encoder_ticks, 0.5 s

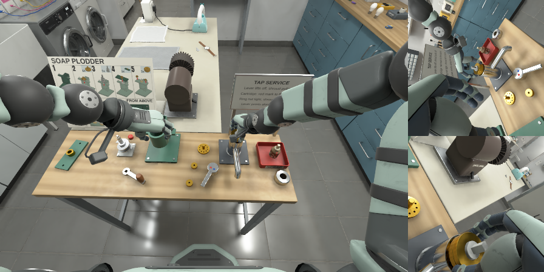R joints 136 10 19 114 11 13 -15, 525 -122 124, 0 2 -100, 97 25 0, 42, tips 12 11 104, 20 66 105, 5 66 105, -9 34 49. L joints 169 26 12 132 -4 -15 -79, 415 128 260, 28 7 -96, -24 97 0, 40, tips 13 -13 105, 20 -65 105, 5 -66 105, -8 -33 55. Torso joints 820. Base. Head 0 53. Camera 129 -1 645, 60 0 -80, 0 -100 0
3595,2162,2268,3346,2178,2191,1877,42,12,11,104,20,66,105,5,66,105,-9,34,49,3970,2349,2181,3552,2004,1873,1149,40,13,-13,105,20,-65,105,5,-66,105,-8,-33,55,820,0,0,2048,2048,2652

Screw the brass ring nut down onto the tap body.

3535,1930,2396,3189,2636,1934,2648,27,15,32,100,19,55,103,5,56,103,-9,35,48,3969,2349,2181,3551,2004,1873,1148,41,12,-12,105,20,-65,105,5,-66,105,-8,-34,55,820,0,0,2048,2048,2652
